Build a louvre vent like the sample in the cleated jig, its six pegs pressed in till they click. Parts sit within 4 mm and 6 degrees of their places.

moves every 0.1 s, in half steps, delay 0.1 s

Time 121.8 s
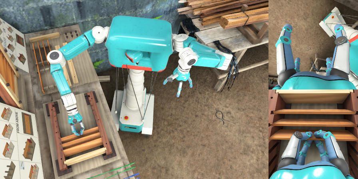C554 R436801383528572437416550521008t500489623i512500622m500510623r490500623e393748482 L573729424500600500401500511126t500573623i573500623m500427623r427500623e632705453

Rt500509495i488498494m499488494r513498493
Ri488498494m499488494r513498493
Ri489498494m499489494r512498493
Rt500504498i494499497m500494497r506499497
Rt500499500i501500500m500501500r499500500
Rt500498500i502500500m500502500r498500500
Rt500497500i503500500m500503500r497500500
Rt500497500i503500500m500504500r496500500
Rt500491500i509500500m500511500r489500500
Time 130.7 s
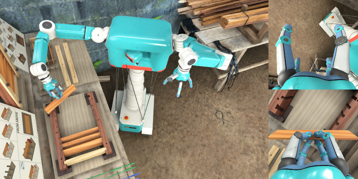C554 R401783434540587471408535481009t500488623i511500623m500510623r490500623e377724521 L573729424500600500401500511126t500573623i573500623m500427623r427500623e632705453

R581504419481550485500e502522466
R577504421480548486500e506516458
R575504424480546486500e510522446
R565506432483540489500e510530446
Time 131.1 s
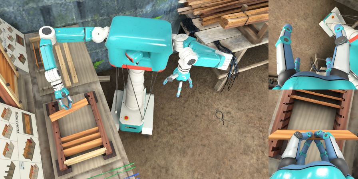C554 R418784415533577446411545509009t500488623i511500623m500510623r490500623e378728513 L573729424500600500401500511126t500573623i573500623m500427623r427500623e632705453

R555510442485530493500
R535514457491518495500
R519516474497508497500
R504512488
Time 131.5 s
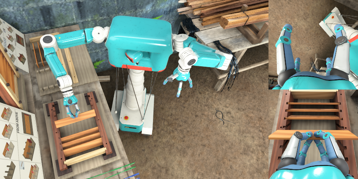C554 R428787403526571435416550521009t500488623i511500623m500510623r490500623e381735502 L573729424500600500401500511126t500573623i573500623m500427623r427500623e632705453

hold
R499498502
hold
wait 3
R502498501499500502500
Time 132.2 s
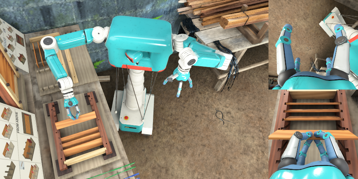C554 R428788402526571434416550521009t500488623i511500623m500510623r490500623e381737501 L573729424500600501401500511126t500573623i573500623m500427623r427500623e632705453

R501500498
R504504495497498500500
R502506494
R502506494
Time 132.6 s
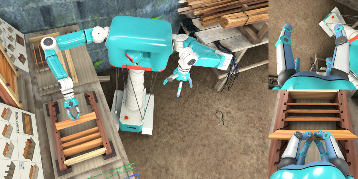C554 R429789401526570434416550520009t500488623i511500623m500510623r490500623e382738500 L573729424500600501401500511126t500573623i573500623m500427623r427500623e632705453

R503504493
R504504495
R501504498
R500504500
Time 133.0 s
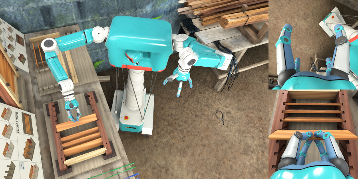C554 R429791400526570433416550520009t500488623i511500623m500510623r490500623e382739499 L573729424500600501401500511126t500573623i573500623m500427623r427500623e632705453

R501504498
R503504500
R503504497
R502504494
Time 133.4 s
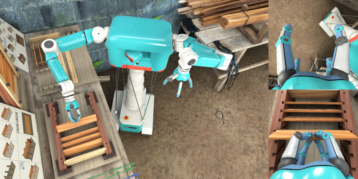C554 R429793399526570434416550520009t500488623i511500623m500510623r490500623e383741498 L573729424500600501401500511126t500573623i573500623m500427623r427500623e632705453

R502504494
R502504494
R504504495
R505504494
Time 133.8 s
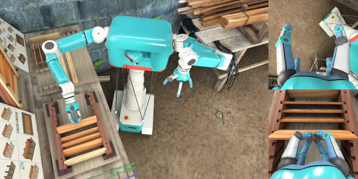C554 R430794398526570434416550520009t500488623i511500623m500510623r490500623e383742497 L573729424500600501401500511126t500573623i573500623m500427623r427500623e632705453

R503504493
R502504494
R502504494
R502506494
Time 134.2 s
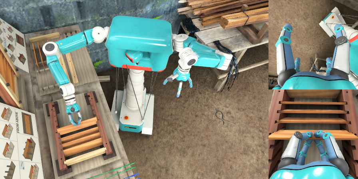C554 R431796396526570433416550520009t500488623i511500623m500510623r490500623e384743495 L573729424500600501401500511126t500573623i573500623m500427623r427500623e632705453

R503506493
R504504495
R504504495m501487492r513501493
R502504494
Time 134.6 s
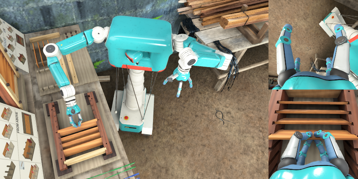C554 R431798394526570433416550520009t500488623i511500623m500510623r490500623e385745493 L573729424500600501401500511126t500573623i573500623m500427623r427500623e632705453

R503506493
R503504493
R504504495
R504504495m501487493r513501493
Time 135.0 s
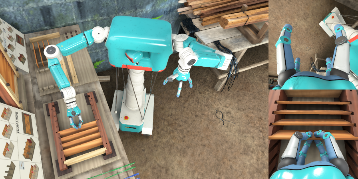C554 R432799393526570434416550520009t500488623i511500623m500510623r490500623e386747492 L573729424500600501401500511126t500573623i573500623m500427623r427500623e632705453

R501504496
R500500497
hold
R502498501
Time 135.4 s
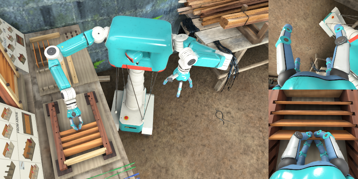C554 R432800392526570433416550520009t500488623i511500623m500510623r490500623e387747491 L573729424500600501401500511126t500573623i573500623m500427623r427500623e632705453

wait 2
Rt500505497i491500495m501492496r508500496
Rt500501499i498500499m500499499r501500499
Rt500499500i501500500m500501500r499500500
Rt500498500i502500500m500502500r498500500
Rt500497500i503500500m500503500r497500500
Rt500494500i507500500m500507500r492500500
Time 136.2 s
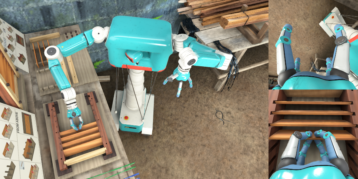C554 R432801392526570433416550520012t500487623i513500624m500512623r488500623e387748491 L573729424500600500401500511126t500573623i573500623m500427623r427500623e632705453

Rt500489500i511500500m500511500r488500500
Rt500493500i508500500m500509500r491500500
Rm500505500r495500500
Ri501500500
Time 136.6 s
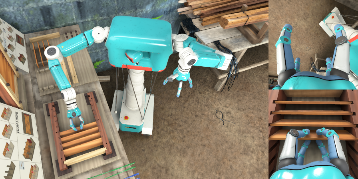C554 R432801392526570433416550520030t500477623i522500623m500521623r479500623e387748491 L573729424500600501401500511126t500573623i573500623m500427623r427500623e632705453

R498492506
R494478521
R487458536
R480436550
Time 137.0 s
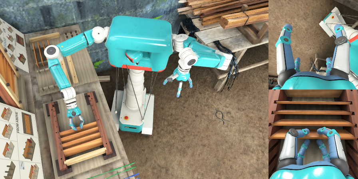C554 R432799393526570433416550520032t500477623i523500624m500523623r477500623e386746492 L573729424500600501401500511126t500573623i573500623m500427623r427500623e632705453

R474428561503494503500e471436554
R462444562509478505500
R451462558512464507500
R446482554514454509500
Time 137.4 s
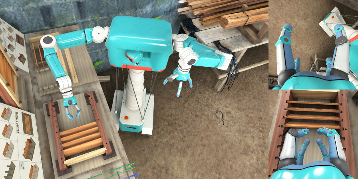C554 R426786405529572437414548516032t500477623i523500624m500523623r477500623e380735503 L573729424500600501401500511126t500573623i573500623m500427623r427500623e632705453

R446492551515450510500
R448494548514448511500
R447496550513448513500
R448496551511448514500
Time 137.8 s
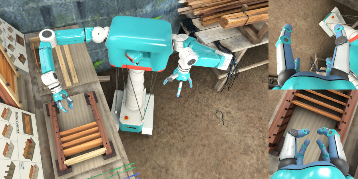C554 R414784416542581458409541489032t500477623i523500624m500523623r477500623e379731509 L573729424500600501401500511126t500573623i573500623m500427623r427500623e632705453

R448496551510448516500
R448496548507448516500
R451498545505452517500
R457498540505460517500
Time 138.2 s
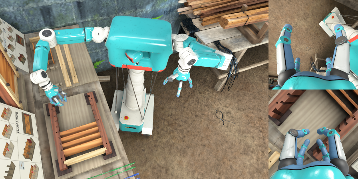C554 R403784427544588481416533458032t500477623i523500624m500523623r477500623e379730510 L573729424500600501401500511126t500573623i573500623m500427623r427500623e632705453

R468498533504468514500
R478498524504478508500
R486498514501486506500
hold
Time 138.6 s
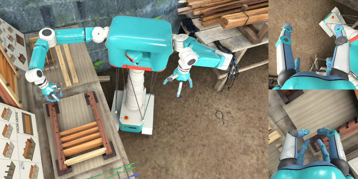C554 R396784435539592494426528439032t500477623i523500624m500523623r477500623e379730510 L573729424500600500401500511126t500573623i573500623m500427623r427500623e632705453

hold
hold
hold
hold
B500500495
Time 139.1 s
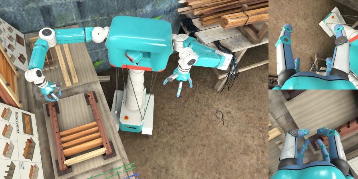C554 R395784435538592494427527437032t500477623i523500624m500523623r477500623e378730511 L573729424500600501401500511126t500573623i573500623m500427623r427500623e632705453

B501500484
B502500468
R496496505 B503499455
L497498500 B503498445
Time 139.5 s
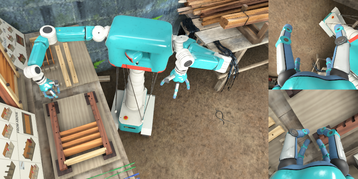C554 R390784443538592492423526442032t500477623i523500624m500523623r477500623e378730516 L567729421500600500401500517126t500573623i573500623m500427623r427500623e629705448

R499498502 B504496437
B505494430
R499498502 B505492430
B504489433
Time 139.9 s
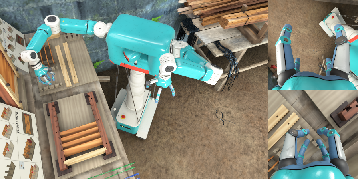C554 R376784470535592484413526459032t500477623i523500624m500523623r477500623e379729543 L545729412500600500407500536126t500573623i573500623m500427623r427500623e612705427

B505487435
R499498502 L499498502 B505484437
L496498501 B505482449
R502498499 B504480459
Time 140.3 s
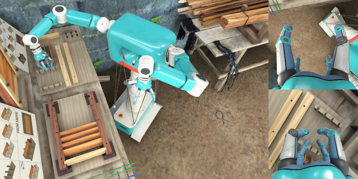C554 R367785499532592477406527477032t500477623i523500624m500523623r477500623e386729571 L520729408501600500416500555126t500573623i573500623m500427623r427500623e589705408

B503478471
R500498498 B501477483
R500498498 L502498500
hold
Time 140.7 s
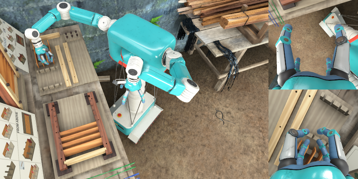C554 R365785510530592475405527485032t500477623i523500624m500523623r477500623e391729583 L510729407501600500421500561126t500573623i573500623m500427623r427500623e576705400

hold
R500498500
L502498500
hold
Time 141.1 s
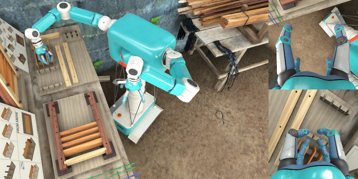C554 R365785510530592475405527485032t500477623i523500624m500523623r477500623e391730583 L510729407501600500421500561126t500573623i573500623m500427623r427500623e576705399

hold
hold
hold
R498498516501490504500 B500500500
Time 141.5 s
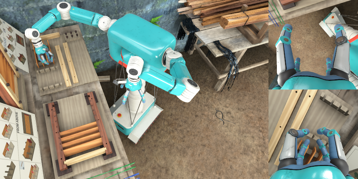C554 R365784510530592475405527485032t500477623i523500624m500523623r477500623e391730583 L511729407500600500421500561126t500573623i573500623m500427623r427500623e576705399

R494498533505478507500
R485498555509462511500
R485498571508452515500
R484498581508446519500
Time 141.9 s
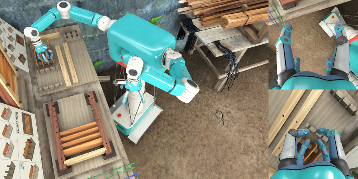C554 R362785518528595485408522467032t500477623i523500624m500523623r477500623e391729583 L511729406501600500421500561126t500573623i573500623m500427623r427500623e576705399

R481500582507444521500
R482500580505444521500
R481498582503444523500
R481498582501444522500
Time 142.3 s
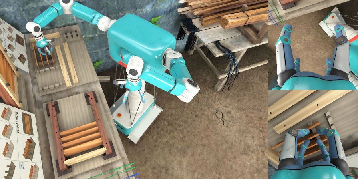C554 R358785536517599498427511433032t500477623i523500624m500523623r477500623e395723591 L511729407501600500421500561126t500573623i573500623m500427623r427500623e576705399

R484500579499446520500
R485504567498452518500
R487508555496460514500
R492518533497476508500
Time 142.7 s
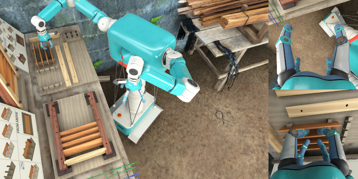C554 R354786552503600501456502410032t500477623i523500624m500523623r477500623e402714600 L511729407500600500421500561126t500573623i573500623m500427623r427500623e576705399

R498524514499490504500
R500516502
hold
hold
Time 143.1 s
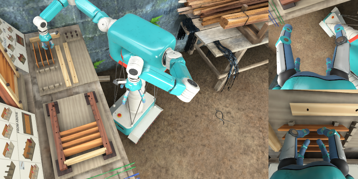C554 R354790555500600500463500407032t500477623i523500624m500523623r477500623e404712601 L511729407500600500421500561126t500573623i573500623m500427623r427500623e576705399

hold
hold
hold
hold
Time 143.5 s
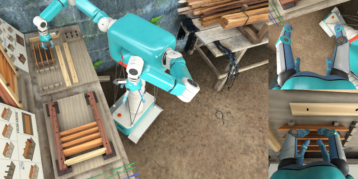C554 R354790555500600500462500407032t500477623i523500624m500523623r477500623e404712601 L511729407500600500421500561126t500573623i573500623m500427623r427500623e576705399

R504512502500502500500
R504526501502502498500
R504534501
R502538502
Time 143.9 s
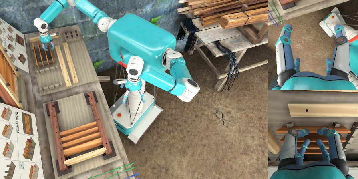C554 R354794555501600501462501408032t500477623i523500624m500523623r477500623e403714601 L511729407500600500421500561126t500573623i573500623m500427623r427500623e576705399

R502532502
R502522500
R502510500
hold
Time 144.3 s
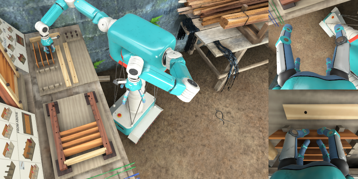C554 R354800555501600501462501408032t500477623i523500624m500523623r477500623e402717600 L511729407500600500421500561126t500573623i573500623m500427623r427500623e576705399

R500498502
hold
Rt500504500i495500500m500496500r505500500
Rt500505500i494500500m500495500
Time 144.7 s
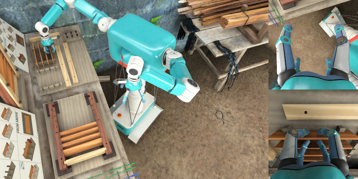C554 R354801555501600501462501408032t500477623i523500624m500523623r477500623e401717600 L511729407500600500421500561126t500573623i573500623m500427623r427500623e576705399

Rt500505500i494500500m500495500r506500500
Rt500505500i494500500m500495500r506500500
Rt500505500i494500500m500495500r506500500
Rt500505500i494500500m500495500r506500500
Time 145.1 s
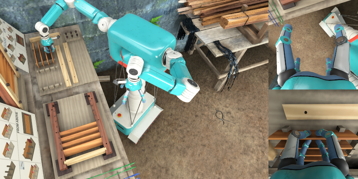C554 R354801555501600501462501408020t500484623i516500624m500517623r484500624e402717600 L511729407500600500421500561126t500573623i573500623m500427623r427500623e576705399

Rt500505500i493500499m500495500r506500499
Rt500505500i493500499m500494500r506500499
Rt500501500i497500499m500498500r502500499
Rt500503498i493500496m500494496r508500496
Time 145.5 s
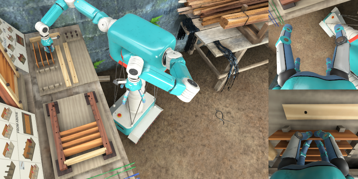C554 R354800555501600501462501408011t500488624i512500625m500513624r487500624e402717600 L511729407500600500421500561126t500573623i573500623m500427623r427500623e576705399

Rt500507496i488500493m500489493r513500493
Rt500509495i485500491m500486492r515500492
Rm500488493
hold
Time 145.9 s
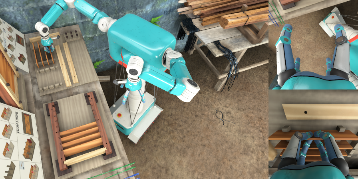C554 R354801555501600501462501408009t500489623i511500623m500511623r489500623e402717600 L511729407500600500421500561126t500573623i573500623m500427623r427500623e576705399

hold
R502474500
R502446498500502500500
R507416489500504500500
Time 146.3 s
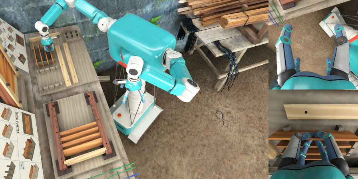C554 R354797555501600501462501408009t500489623i511500623m500511622r489500623e402716600 L511729407501600500421500561126t500573623i573500623m500427623r427500623e576705399

R515406474501510496500
R530428441501520490500
R546462409504530484500
R554488392504534482500
